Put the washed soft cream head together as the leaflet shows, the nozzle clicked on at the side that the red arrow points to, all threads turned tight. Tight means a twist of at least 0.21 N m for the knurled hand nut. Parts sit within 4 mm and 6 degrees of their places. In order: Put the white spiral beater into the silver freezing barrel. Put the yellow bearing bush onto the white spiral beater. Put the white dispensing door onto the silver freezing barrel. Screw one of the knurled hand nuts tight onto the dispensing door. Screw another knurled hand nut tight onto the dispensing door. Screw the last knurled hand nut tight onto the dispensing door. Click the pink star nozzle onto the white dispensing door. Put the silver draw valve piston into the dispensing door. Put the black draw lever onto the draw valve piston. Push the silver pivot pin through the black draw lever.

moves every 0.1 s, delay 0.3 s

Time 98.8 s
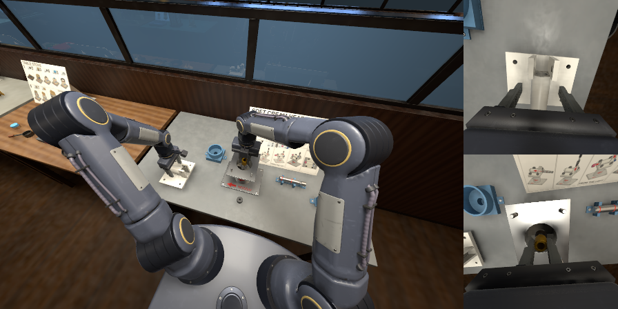C552 R514648351500600500596500473024e550551292 L427674355500600500473500404075e422552307

R501507499
L501499499500500500463
hold
hold
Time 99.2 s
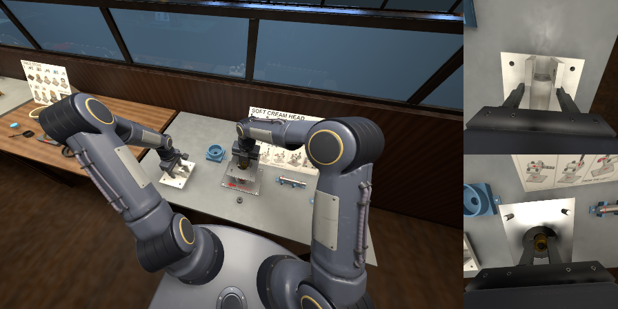C552 R514653351500600500596500473024e549552294 L427678355500600500473500404059e421555310

hold
hold
hold
hold
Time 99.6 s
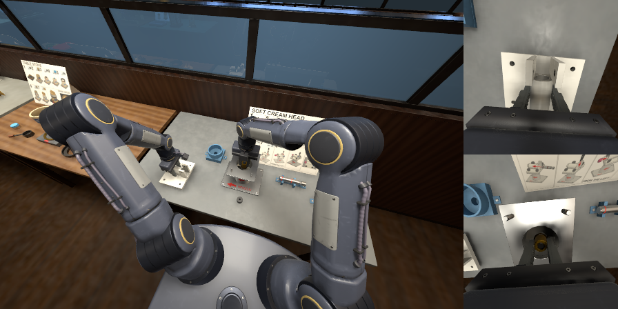C552 R514653351500600500596500473024e549553294 L427678355500600500473500404040e421555311

hold
L501496499
L501482499
L502465499
L508454499
L515450498
L522451498
L526453498
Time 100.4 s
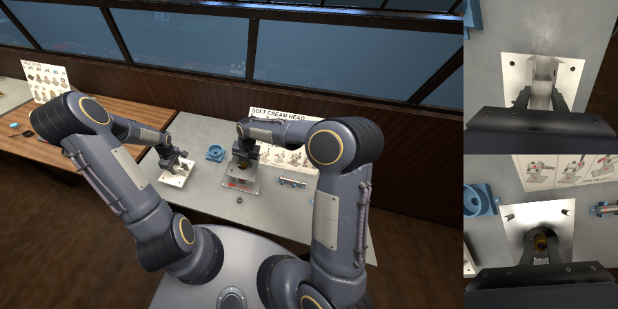C552 R514653351500600500596500473024e549553294 L427671355500600500473500404040e422551306

L529457497
L532458497
L534461497
L535463498
